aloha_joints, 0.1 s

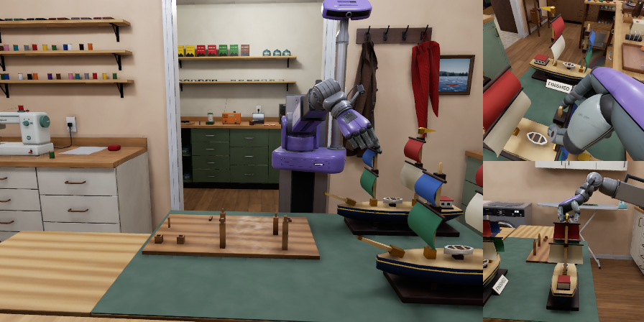R joints -18 105 120 29 -68 11, 664 329 249, -21 53 -82, 95 30 -5, 12, tips 16 25 122, 16 70 123, 7 35 80, -8 29 73, -17 31 64. Torso joints 615. Base. Camera 1688 287 406, -92 -33 -20, -34 94 0
[-0.308, 1.833, 0.120, 0.512, -1.190, 0.197, 0.13, 0.016, 0.025, 0.122, 0.016, 0.070, 0.123, 0.007, 0.035, 0.080, -0.008, 0.029, 0.073, -0.017, 0.031, 0.064, 0.615, 0.000, 0.000, 0.000]

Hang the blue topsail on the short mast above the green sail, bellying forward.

[-0.308, 1.833, 0.120, 0.512, -1.190, 0.197, 0.13, 0.015, 0.025, 0.122, 0.016, 0.070, 0.123, 0.006, 0.036, 0.086, -0.008, 0.030, 0.076, -0.017, 0.032, 0.069, 0.615, 0.000, 0.000, 0.000]
